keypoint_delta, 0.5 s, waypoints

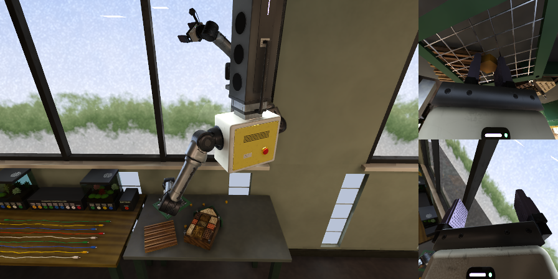R -130 -22 1303, -78 1 62, 50 -59 63, 94. L -271 1061 1130, 0 100 0, 97 0 26, 29. Base. Camera 1189, 0 44 90, 100 0 0

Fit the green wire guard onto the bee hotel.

R500500500 L659478388471500499530500502 B500500500
